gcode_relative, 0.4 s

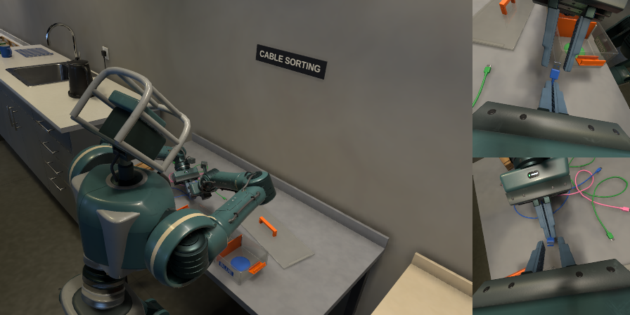R 447 227 71, 16 63 -76, 97 -24 1, 27. L 456 264 39, -19 -76 -62, -97 25 -1, 2. Base. Camera -323 -706 917, 64 60 -48, 71 -70 7

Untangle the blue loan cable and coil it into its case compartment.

T1 G91 G1 X1.2 Y9.8 Z-13.0
T2 G91 G1 X0.0 Y0.0 Z0.0 A0.0 B0.0 C0.0 S0.0
